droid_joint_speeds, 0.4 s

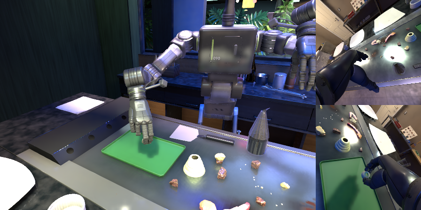R joints 61 27 -32 61 53 -72 -17, 659 -250 905, 0 0 -100, 87 49 0, 21, tips 15 29 124, 23 65 125, 6 65 125, -10 41 59, -21 40 54. L joints 84 48 -54 110 63 -98 50, 504 222 1099, 0 0 -100, -100 0 0, 96, tips 15 12 123, 21 -106 124, 4 -106 125, -13 -107 122, -28 -104 102. Torso joints 289. Base. Camera 1230 -24 1296, -88 -28 -40, -29 96 -3

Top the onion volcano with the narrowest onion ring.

[0.09, -0.39, -0.17, -0.06, -0.29, 0.04, 0.36, 0.93, 0.000, 0.000, 0.000, 0.000, 0.000, 0.000, 0.000, 0.000, 0.000, 0.000, 0.000, 0.000, 0.000, 0.000, 0.000, 0.00, 0.00, 0.00, 0.00, 0.00, 0.00, 0.00, 0.00, 0.000, 0.000, 0.000, 0.000, 0.000, 0.000, 0.000, 0.000, 0.000, 0.000, 0.000, 0.000, 0.000, 0.000, 0.000, 0.000, 0.000, 0.000, 0.000]
